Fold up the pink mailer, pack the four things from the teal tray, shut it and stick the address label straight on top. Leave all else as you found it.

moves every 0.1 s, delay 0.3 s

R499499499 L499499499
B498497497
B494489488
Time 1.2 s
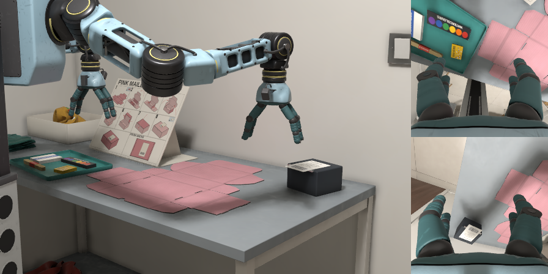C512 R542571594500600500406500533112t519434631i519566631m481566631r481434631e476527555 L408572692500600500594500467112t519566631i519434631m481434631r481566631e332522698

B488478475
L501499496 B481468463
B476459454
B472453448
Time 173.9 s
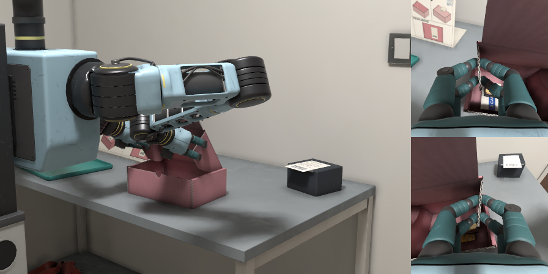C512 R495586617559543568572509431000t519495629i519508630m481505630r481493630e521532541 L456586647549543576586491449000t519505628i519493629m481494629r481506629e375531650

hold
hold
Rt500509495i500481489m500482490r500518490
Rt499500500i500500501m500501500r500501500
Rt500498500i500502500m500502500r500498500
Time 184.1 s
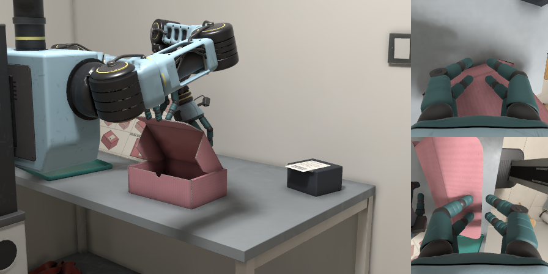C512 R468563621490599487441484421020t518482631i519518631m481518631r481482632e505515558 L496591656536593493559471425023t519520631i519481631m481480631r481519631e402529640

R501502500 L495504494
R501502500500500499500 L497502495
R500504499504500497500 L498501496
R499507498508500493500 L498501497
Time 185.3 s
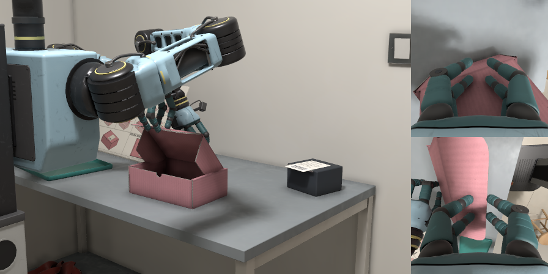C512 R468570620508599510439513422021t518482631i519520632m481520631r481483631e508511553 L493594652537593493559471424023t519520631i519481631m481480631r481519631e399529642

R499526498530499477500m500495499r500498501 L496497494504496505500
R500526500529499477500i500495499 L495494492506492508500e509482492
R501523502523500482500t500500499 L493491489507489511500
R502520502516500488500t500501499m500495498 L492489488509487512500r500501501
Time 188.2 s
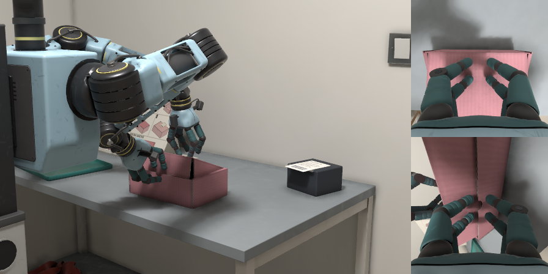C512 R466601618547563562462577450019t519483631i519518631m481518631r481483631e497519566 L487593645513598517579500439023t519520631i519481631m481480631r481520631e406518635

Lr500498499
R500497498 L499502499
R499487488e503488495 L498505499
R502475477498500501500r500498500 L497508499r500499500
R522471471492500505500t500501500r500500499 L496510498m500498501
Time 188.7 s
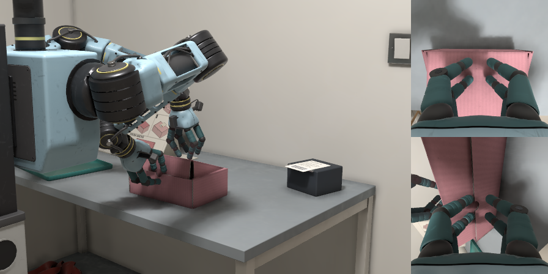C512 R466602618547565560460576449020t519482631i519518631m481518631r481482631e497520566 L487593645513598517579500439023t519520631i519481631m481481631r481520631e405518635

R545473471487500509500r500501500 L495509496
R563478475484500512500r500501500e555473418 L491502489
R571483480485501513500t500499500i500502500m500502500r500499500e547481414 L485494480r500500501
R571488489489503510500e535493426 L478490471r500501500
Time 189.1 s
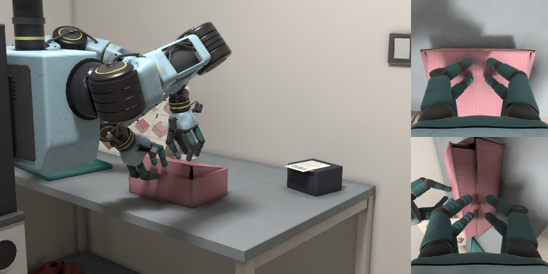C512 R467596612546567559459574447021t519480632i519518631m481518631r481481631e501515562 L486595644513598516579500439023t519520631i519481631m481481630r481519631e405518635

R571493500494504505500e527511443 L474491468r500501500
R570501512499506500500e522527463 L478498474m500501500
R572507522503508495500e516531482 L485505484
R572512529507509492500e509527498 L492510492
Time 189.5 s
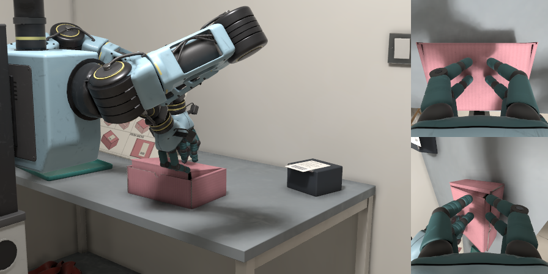C512 R489591606536581546450558436022t519481632i519519631m481519631r481481631e517508536 L482594639513598517579500439023t519520631i519481631m481480631r481519631e402515636

R572514533508510490500e504522509 L496513496
R571514534509510489500e500520517 L496515496
R570514534510510489500e498520521 L497514497
R569513534510510489500e496520525 L497510498
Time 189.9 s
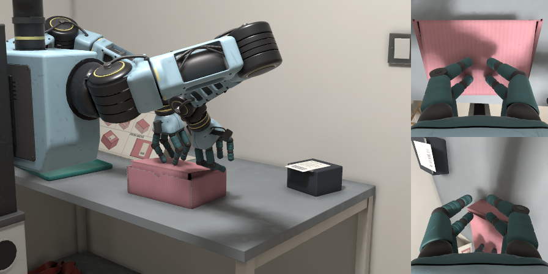C512 R513592611541580544446560441024t519480632i519520631m481520631r481480631e523516526 L477595633513598517579500439023t519520631i519481631m481480631r481519631e400512637

R565512533510509490500
R554510528508507491500 Lm500499500
R540508521506505493500
R523505513504503496500
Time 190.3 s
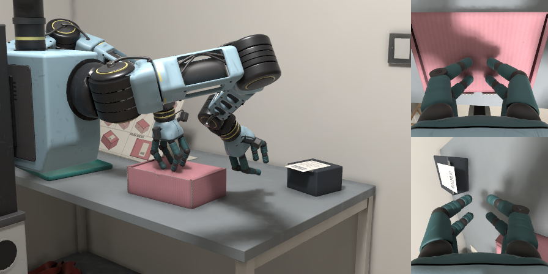C512 R538597623554571546447571453024t519480632i519520631m481520631r481480631e523522532 L476599632513598517579500439023t519520631i519481631m481481631r481519631e400514637

L498504499
Lm500499501r500501501
hold
hold
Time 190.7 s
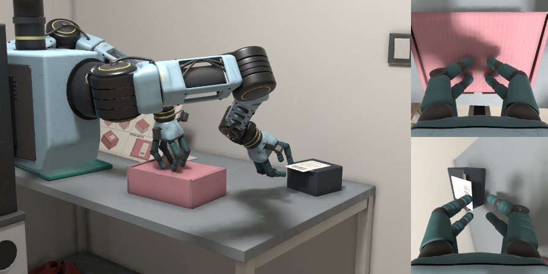C512 R554600630562563546450578462024t519480632i519520631m481520631r481480631e522528538 L476599632513598517579500439023t519520631i519481631m481481630r481519630e400514637

hold
hold
hold
R498499501 Lm500499502
R497499502 Lr500501502
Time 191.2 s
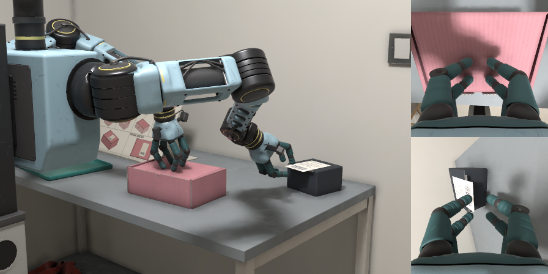C512 R554600631563562547450578463024t519480632i519520631m481520631r481480631e522528538 L476599632513598516579500439023t519520631i519481631m481481630r481519631e400514637

hold
hold
Lm500498501
Lr500502501
hold
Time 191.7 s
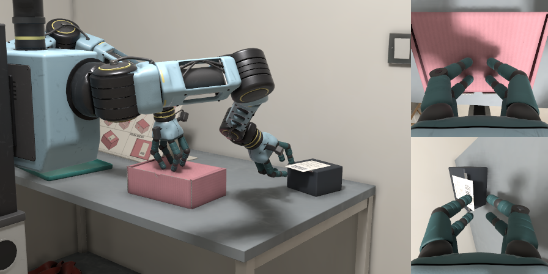C512 R554600632563562547450578463024t519480632i519520631m481520631r481480631e522528539 L476599632513598517579500439023t519520631i519481631m481481631r481519632e400514637

R505502502 L502498498r500502500
R515506508500501499500 L509487497500501500500
R521508512 L518475503500505500500
R522506513501501499500 L527466516500513500500m500500499r500500499
R519503513 L531464527500519500500m500501499
R517501513e492507515 L533466535500523500500
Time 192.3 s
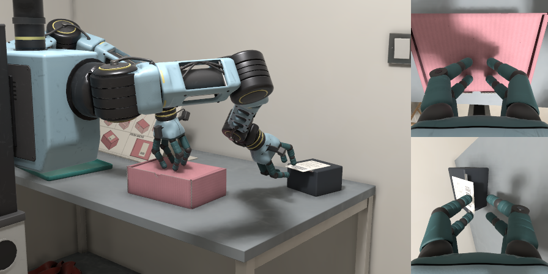C512 R557601633563562546450578463024t519480632i519520631m481520631r481480631e521529540 L478597631513598516579500438023t519520631i519481631m481479632r481520632e401514637

R513500511t500506500i500495500m500495500r500505500 L531471535501523499500
R508499506 L526477530501520499500
Rt500506500i500495500m500495500r500505500 L518483522501514499500
Rt500506500i500495500m500495500r500505500
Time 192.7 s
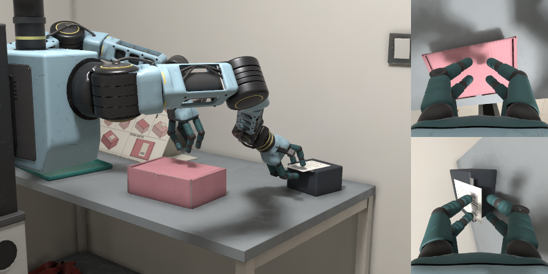C512 R564603638564561546450579464023t519480632i519520631m481520631r481480631e519533544 L488586640515598513564500423023t519520631i519481631m481480631r481520631e404515635

Rt500506500i500495500m500495500r500505500
Rt500506500i500495500m500495500r500505500
Rt500506500i500495500m500495500r500505500
Rt500503500i500495500m500495500r500505500
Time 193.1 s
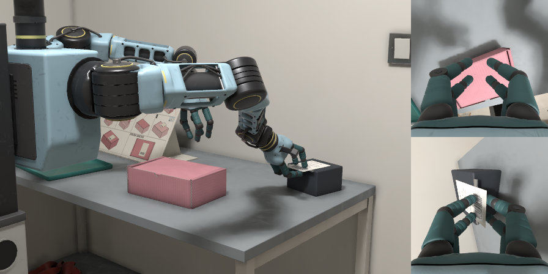C512 R565603639564561546450579464009t519488632i519514631m481514631r481487631e518533546 L495580647517598511552500414023t519520631i519481631m481480631r481520631e409518633

Rt500501499i500499500m500495500r500505500
Rt500505498i500496499m500496499r500503499 L499500500500501500500
R499497500t500509496i500490496m500491496r500508496
R499493500t500513494i500485492m500486492r500514492
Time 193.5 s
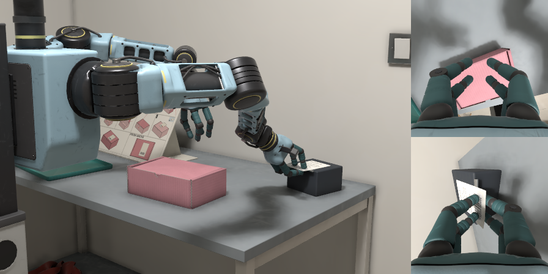C512 R565603639564561546450579464001t519492632i519510632m481509632r481491631e518533546 L495580647517598511552500414023t519520631i519481631m481480631r481520631e409518632

R498487499t500513494i500484492m500484492r500515492
R498482499i500486493m500486492
R496474498m500487493
R495467496 L497498499
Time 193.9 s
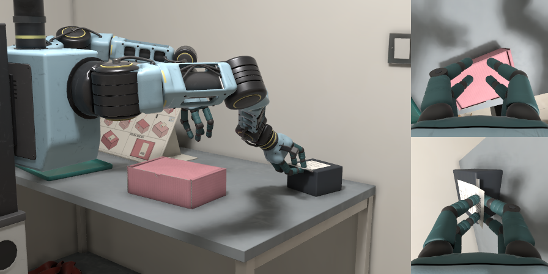C512 R565601639564561546451579464000t519494631i519507631m481507631r481494630e518533546 L495580647517598511551500414023t519520631i519481631m481480631r481520631e409518632

R492463497
R487458497e501476492
R476457497500499500500
R461459497500497500500
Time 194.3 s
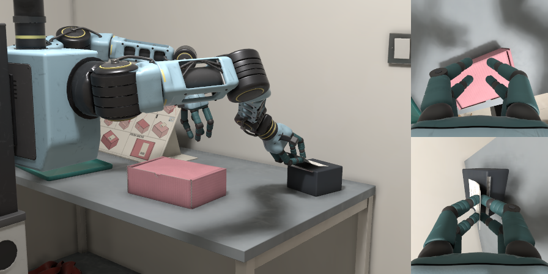C512 R564593638564561547450579464000t519495631i519506630m481506630r481494630e519529544 L495580647517598511551500414023t519520631i519481631m481480631r481520631e409518632

R445468493499495500500
R432481486499493500500
R424491480500491500500e501484487
R421497477500490500500e500487490
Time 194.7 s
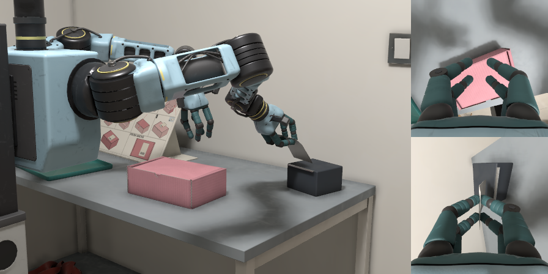C512 R556580638563561548451579464000t519495631i519506630m481506630r481494630e520521540 L495580647517598511551500414023t519520631i519481631m481480631r481520631e409518632

R420500475500490500500e499489494
R419501475500490500500e498492499
R419501476500490500500e496493505
R419500477500490500500e493493512
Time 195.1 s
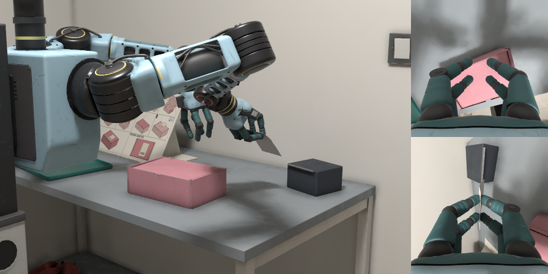C512 R532577632558561554455579459000t519495631i519506630m481506630r481494630e521515535 L495580647517598511551500414023t519520631i519481631m481480631r481520631e409518632

R421502486499491500500e487495525
R424505500499493500500e480499540
R432508514499495500500e474503549
R443509523e472506548
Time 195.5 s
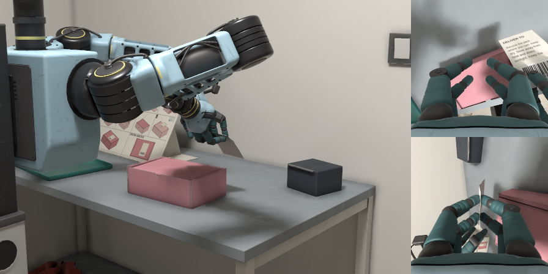C512 R505577624552561560460580454000t519495631i519506630m481506630r481494630e519512535 L495580647517598511551500414023t519520631i519481631m481480631r481520631e409518632

R459507522e476507537
R476504514
hold
hold
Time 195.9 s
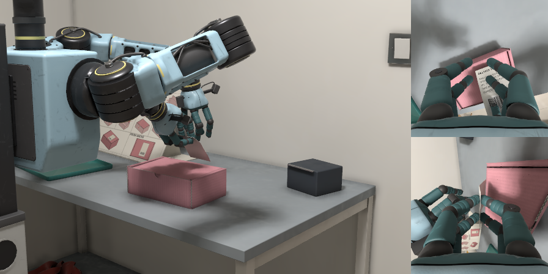C512 R484579628549561562463579451000t519495631i519506630m481506630r481494630e512512549 L495580647517598511551500414023t519520631i519481631m481480631r481520631e409518632

R499500499501499501500
hold
hold
R499507499 L498506498500498500500
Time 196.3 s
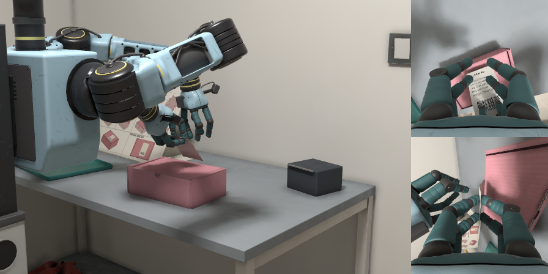C512 R480580631549561562463579451000t519495631i519506630m481506630r481494630e508513555 L495580647517598511551500414023t519520631i519481631m481480631r481520631e409518632

R499514498 L497511497500497499500
R496519495 L496516496500496499500
R494519492 L496517496500496499500
R492519489 L495518496500496500500
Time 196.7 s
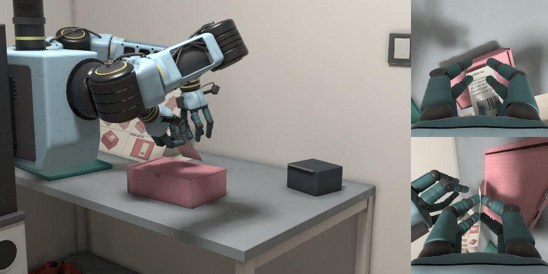C512 R480581631548561563463579452000t519495631i519506630m481506630r481494630e508514554 L495581647517598511552500414023t519520631i519481631m481480631r481520631e409518632

R492520489 L495518496500496500500
R492520490e495509508 L495518496500496500500
R493520491 L496518496500496500500
R494514493 L497518496500497500500
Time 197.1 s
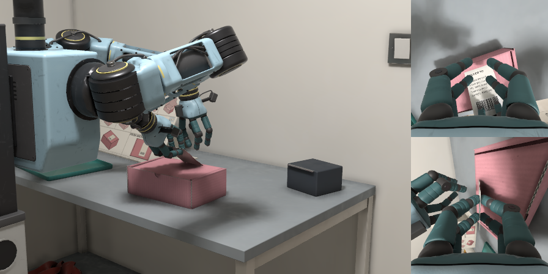C512 R479588628548561563463579452000t519495631i519506630m481506630r481494630e508517556 L494587646518598512556500417023t519520631i519481631m481480631r481520631e408520633

L497519497500497500500
L497519498
R499500499 L498518498500498500500
L498513498
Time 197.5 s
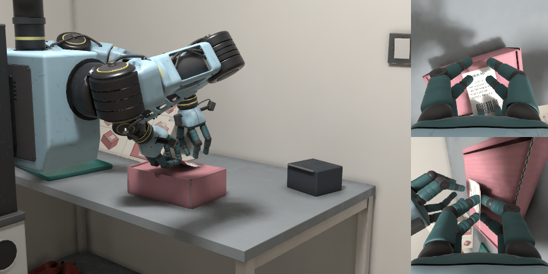C512 R477594626548561563463579452000t519495631i519506630m481506630r481494630e506520559 L492593645517598512559500419023t519520631i519481631m481480631r481520631e408522634

hold
hold
hold
Rt500505498i500493497m500494497r500507497 Lm500499501r500499501
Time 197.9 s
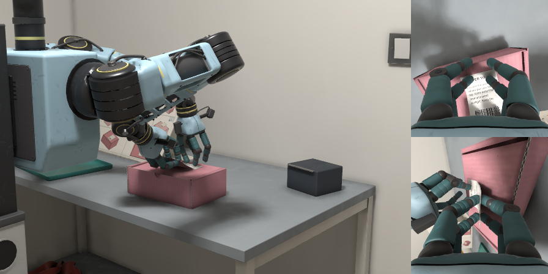C512 R477594626548561563463579452000t519495631i519506630m481506630r481494630e506521559 L492598645516598513561500421023t519520631i519481631m481481630r481520631e409524634

Rt501500500i500501500m500500501r500499500
Rt500498500i500502500m500502500r500498500
Rt500496500i500504500m500504500r500496500 Lm500499501
Rt500488500i500511500m500511500r500489500
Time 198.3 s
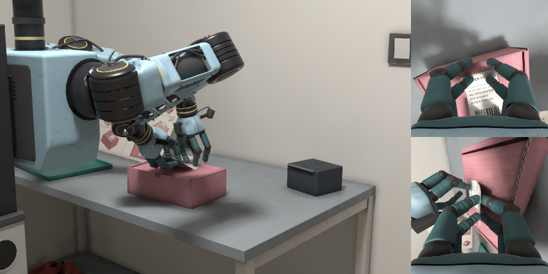C512 R476594626548561563463579452000t519495631i519507630m481507630r481494630e506521559 L492598645516598513561500421023t519520631i519481631m481481630r481520631e409525634

Rt500487500i500515500m500513500r500488501 Lr500500501
Ri500514500m500508500r500491501
Ri500511499
Rt500499500
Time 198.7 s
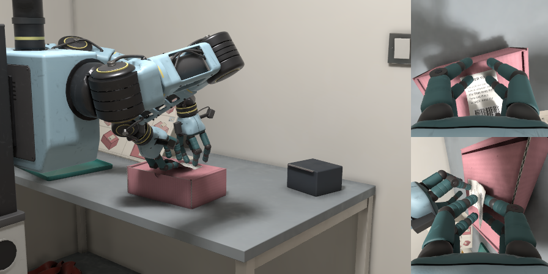C512 R476594626548561563463579452011t519487631i519514631m481514631r481487630e506521559 L492598645516598513561500421023t519520631i519481631m481481631r481519631e409525634

Lm500499502
Ri500502500
R499499497i500501500 Lr500501500
R498498496i500499500 Lm500498501
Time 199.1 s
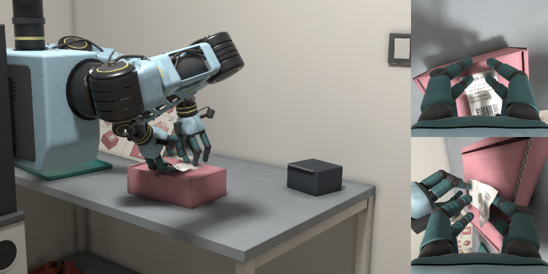C512 R477594626548561563463579452029t519480631i519525630m481520631r481481631e506521559 L492598645516598512561500421023t519520631i519481631m481481631r481519631e409525634

R497497495
R495495494i500498501 L499505499
R494494492i500498501
R494493491499500500500i500498500 Lm500497502
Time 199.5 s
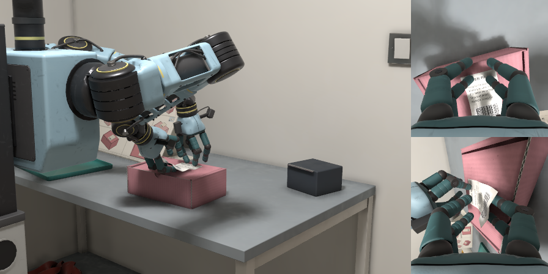C512 R476594626548561563463579452028t519480631i519525631m481520631r481481631e506521559 L492598645516598513561500421023t519520631i519481631m481481631r481520631e409525634

R494493490 Lm500496502
R494494491i500499499 Lm500495502r500499501
Ri500499499 Lm500494502
Ri500498499 Lm500493502
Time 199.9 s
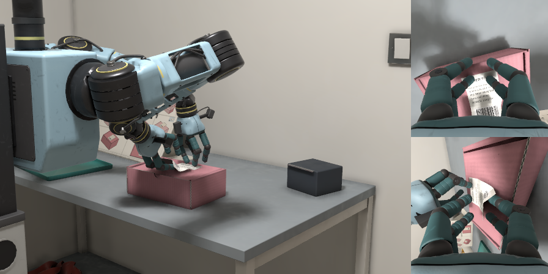C512 R475592624548561564463579452026t519480631i519522632m481519631r481481631e506520559 L492598644516598512561500421023t519520631i519481631m481483631r481520631e409525634

Ri500498500 Lm500492502
hold
Lm500492502
R500500500
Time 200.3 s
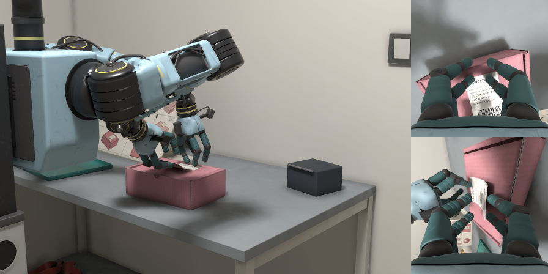C512 R474591622548561563463579451024t519480631i519521631m481519631r481481631e506519558 L492598644516598512561500421023t519520631i519481631m481483631r481519631e409525634

Lm500491502
hold
R501501500
Lm500490502r500501500
hold
Lr500502501
Lm500490503
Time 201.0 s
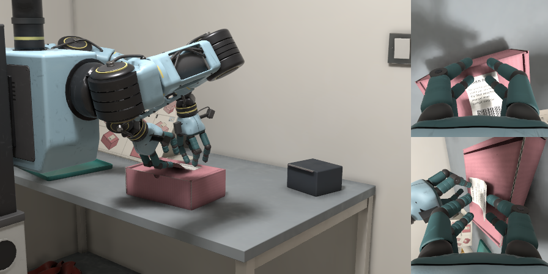C512 R474591622548561563463579451023t519480631i519520631m481519631r481481631e506519558 L492598644516598512561500421023t519520631i519481631m481482631r481519631e409525634

Lm500489503
R500498499t500494500i500506500m500506500r500494500
R504492489498500501500t500482500i500518500m500518500r500482500 Lm500489503
R511485478496500503500t500481500i500520500m500520500r500480500 L499504502r500502501
R526480467492500506500i500515500m500515500 L499500502
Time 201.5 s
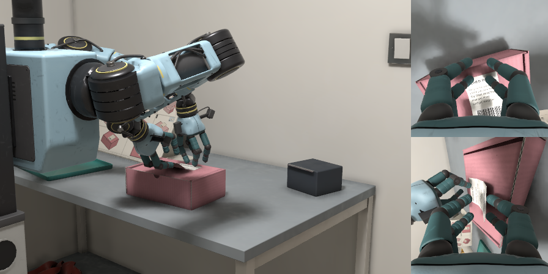C512 R474591622548561563463579451023t519480631i519520631m481520631r481481631e507519558 L492598644516598512561500421023t519520631i519481631m481481630r481519631e409525634

R539477461489500508500e536478433 L498495500501498499500m500489503r500502501
R548476457487499509500e536479416 L491491491501487499500
R551475456486499510500e530486408 L482490480501476499500e493476500
R550474455486499510500e521496407 L477494474500475500500m500504499r500499499
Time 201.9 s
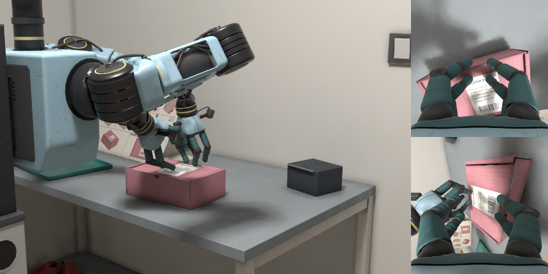C512 R479587614545567559460575447061t519461631i519538631m481538631r481462631e512516551 L492598644516598512561500421023t519520631i519481631m481479632r481520631e409525634

R547475458487500510500e513505414 L477501474500481500500m500508498
R539480465489500509500e506509431 L484509482m500508498
R531485474492500507500 L491513491
R519491484495500504500 L496510498m500503499
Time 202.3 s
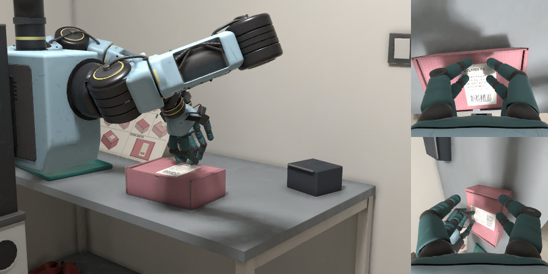C512 R496579600537580548453561436063t519460631i519540631m481540631r481460631e523511522 L487596639514598516577500436023t519520631i519481631m481473633r481520632e407519634

hold
L499499500
L498494498
L493490492
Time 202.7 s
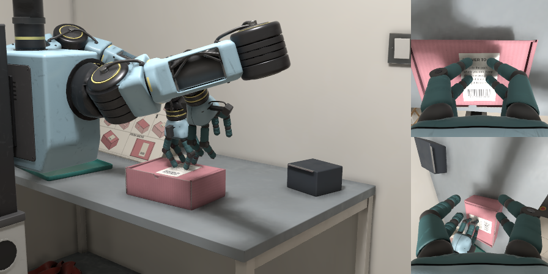C512 R506574591530586542449551431063t519460631i519540631m481540631r481460631e524514503 L484598636513598517581500441023t519520631i519481631m481479631r481520631e406517634

L488488484
L483494479
L482502478
L487510484
